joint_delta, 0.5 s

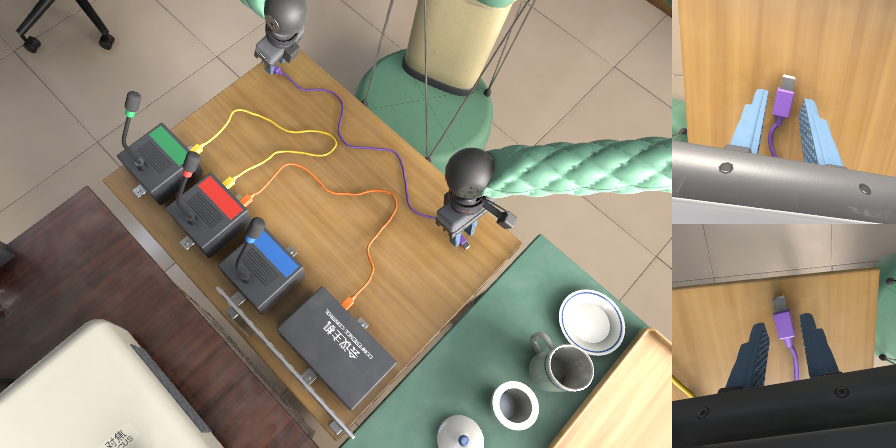R joints 90 63 -111 138 -106 91 -1, 484 -297 31, -6 -25 -97, -98 20 1, 30. L joints 95 51 -112 118 -107 83 -45, 680 258 30, 11 23 -97, 90 -44 -1, 30. Torso joints 575. Camera 1124 164 1017, -33 -14 -93, -45 89 2

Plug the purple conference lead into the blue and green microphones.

R494500495497491495499470 L503495487500493493508470 T493
